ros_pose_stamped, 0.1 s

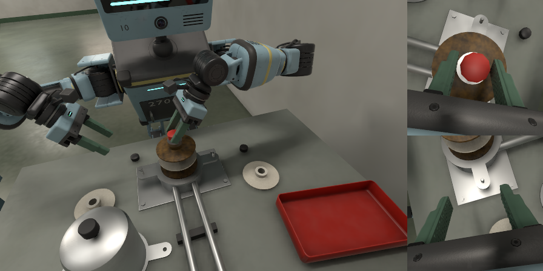R 438 -217 209, 5 61 -79, 100 -8 0, 62. L 452 -36 196, 5 -57 -82, -100 -10 0, 42. Base. Camera 908 -59 571, -73 18 -65, 28 96 -5
right_pose: {position: {x: 0.4378, y: -0.2167, z: 0.2092}, orientation: {x: -0.694, y: -0.642, z: -0.238, w: 0.221}}
right_gripper: {position: 0.0622}
left_pose: {position: {x: 0.4517, y: -0.0357, z: 0.1960}, orientation: {x: 0.706, y: -0.640, z: 0.223, w: 0.204}}
left_gripper: {position: 0.0418}
base: {forward: 0.0000, left: 0.0000, turn_left: 0.000}

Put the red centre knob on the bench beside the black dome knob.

right_pose: {position: {x: 0.4382, y: -0.2173, z: 0.2088}, orientation: {x: -0.694, y: -0.642, z: -0.239, w: 0.221}}
left_pose: {position: {x: 0.4521, y: -0.0366, z: 0.1960}, orientation: {x: 0.706, y: -0.640, z: 0.223, w: 0.204}}
left_gripper: {position: 0.0019}
base: {forward: -0.0001, left: 0.0001, turn_left: 0.000}
